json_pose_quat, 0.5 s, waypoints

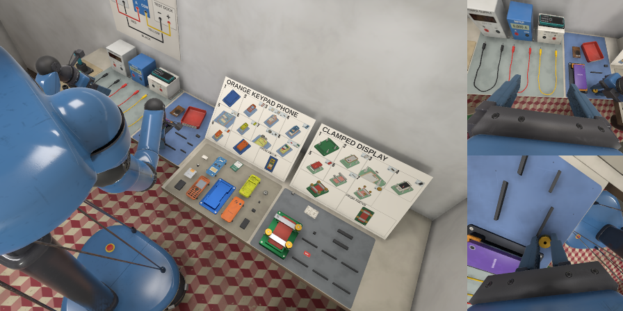R 483 54 822, 1 0 -100, -79 -61 -1, 24. L 452 329 1029, 64 -7 -77, -11 -99 0, 94. Base. Camera -91 -599 1879, 54 27 -80, 54 -84 8
{"right": {"position": [0.483, 0.054, 0.822], "rotation": [0.001, -0.898, 0.440, -0.003], "gripper": 0.024}, "left": {"position": [0.452, 0.329, 1.029], "rotation": [0.020, 0.938, -0.051, 0.342], "gripper": 0.094}, "base": [0.000, 0.000, 0.000]}

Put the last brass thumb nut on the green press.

{"right": {"position": [0.482, 0.029, 0.857], "gripper": 0.012}}
